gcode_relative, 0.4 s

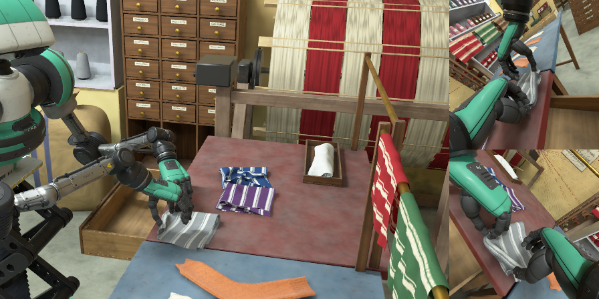R 530 -36 848, 12 4 -99, 90 42 13, 48, tips 15 15 124, 21 78 125, 4 78 125, -12 78 122, -28 80 109. L 503 61 823, 15 -22 -96, -55 79 -27, 0, tips 15 -43 122, 21 -57 125, 4 -55 124, -13 -53 122, -28 -55 109. Base. Camera 845 -1105 1513, -15 91 -39, 98 18 3

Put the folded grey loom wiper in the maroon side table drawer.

T1 G91 G1 X26.4 Y0.8 Z12.0 A-1.1 B2.3 C13.8 S47.7
